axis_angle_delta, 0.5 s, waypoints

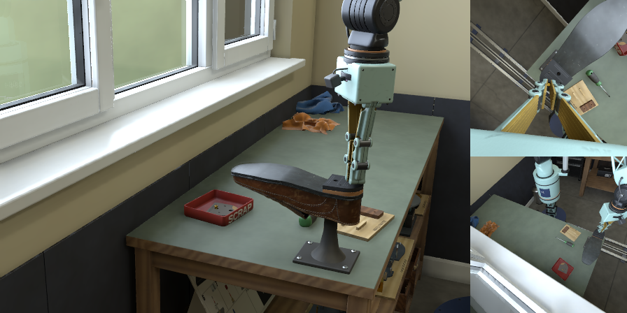R 589 601 995, 0 0 -100, 34 -94 0, 8. Base. Camera 692 1876 1429, 12 -94 -31, -99 -13 2

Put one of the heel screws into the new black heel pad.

position: 0.0 0.1 -0.1; rotation: 0.00 0.00 -1.00 44.6; gripper: 0.0
base: 0.0 0.0 0.0
